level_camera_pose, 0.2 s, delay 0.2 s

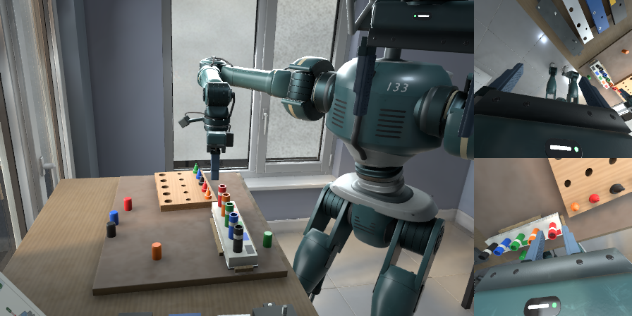R -44 365 904, -1 100 -1, -8 1 100, 35. L 206 86 417, 0 100 0, -71 0 70, 110. Base. Camera 509, 1 34 94, 100 -4 0
R489591476499600499492501600035 L551521354500600500429500570110 B500500500

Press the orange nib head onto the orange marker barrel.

R484601491499600500492500600035
